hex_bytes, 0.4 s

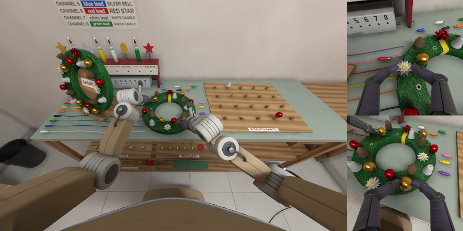R 54 464 354, -21 71 67, 95 1 30, 23, tips 0 -19 145, 0 21 146. L -162 479 519, 8 71 70, 99 0 -12, 28, tips 0 21 145, 0 -23 146. Base. Head 0 50. Camera 541, 0 77 64, 100 0 0

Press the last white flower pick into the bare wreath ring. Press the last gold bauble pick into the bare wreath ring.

82C7DB808800800800EE88007C0826800860840800800800800800800E65800800800800800800800800800800800
